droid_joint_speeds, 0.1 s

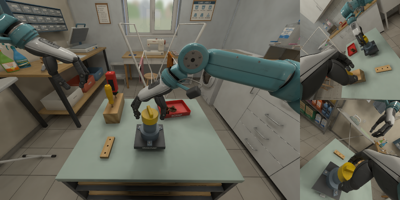R joints 114 29 -85 100 108 -62 -9, 475 0 1021, 0 0 -100, 15 99 0, 70, tips 15 4 125, 24 89 126, 6 89 125. L joints 137 56 -99 89 127 -77 -29, 516 250 1123, 0 0 -100, -42 91 0, 25, tips 15 -27 125, 24 -67 125, 6 -66 125. Torso joints 213. Base. Head 0 35. Camera 197 0 1284, 82 0 -57, 0 -100 0

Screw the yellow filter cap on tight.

[-0.31, -0.57, 0.41, -1.07, 0.71, -1.22, -2.23, 0.27, 0.000, 0.000, 0.000, 0.000, 0.000, 0.000, 0.000, 0.000, 0.000, 0.00, 0.00, 0.00, 0.01, 0.00, 0.00, 0.00, 0.74, 0.000, 0.000, 0.000, 0.000, 0.000, 0.000, 0.000, 0.000, 0.000, 0.000, 0.000, 0.000, 0.00, 0.00, 0.00]
